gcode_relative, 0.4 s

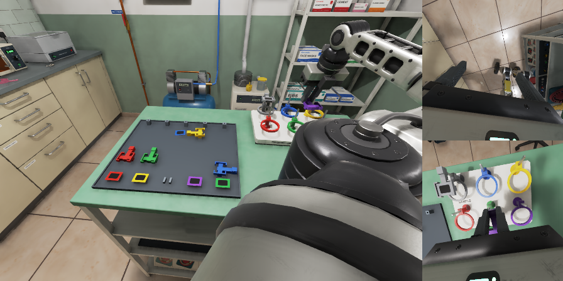R 126 -717 1017, 18 -24 -95, -83 -56 -1, 15. L 420 358 1070, 0 0 -100, 0 -100 0, 110. Base. Head -55 40. Camera 89 -70 1284, 44 -63 -64, -82 -57 0

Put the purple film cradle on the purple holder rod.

T1 G91 G1 X-24.2 Y-17.3 Z-7.7 A0.0 B0.0 C-4.2 S0.0
